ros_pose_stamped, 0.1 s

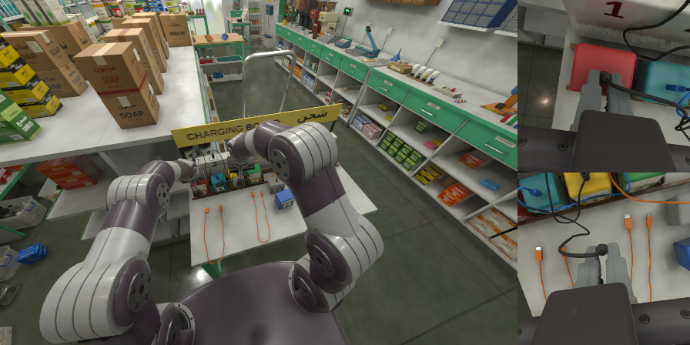R 506 -89 230, 37 -2 -93, -5 -100 0, 11. L 611 112 133, 52 1 -85, 0 -100 -1, 11. Base. Camera 17 -22 773, 64 -19 -74, -29 -96 0
right_pose: {position: {x: 0.5058, y: -0.0895, z: 0.2297}, orientation: {x: 0.982, y: -0.026, z: 0.189, w: 0.004}}
right_gripper: {position: 0.0106}
left_pose: {position: {x: 0.6111, y: 0.1121, z: 0.1328}, orientation: {x: -0.963, y: 0.000, z: -0.271, w: 0.006}}
left_gripper: {position: 0.0108}
base: {forward: 0.0000, left: 0.0000, turn_left: 0.000}

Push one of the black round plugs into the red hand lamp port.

right_pose: {position: {x: 0.5066, y: -0.0895, z: 0.2294}, orientation: {x: 0.982, y: -0.026, z: 0.188, w: 0.004}}
right_gripper: {position: 0.0002}
left_pose: {position: {x: 0.6110, y: 0.1125, z: 0.1239}, orientation: {x: -0.964, y: 0.000, z: -0.267, w: 0.005}}
left_gripper: {position: 0.0000}
base: {forward: 0.0001, left: 0.0001, turn_left: 0.000}
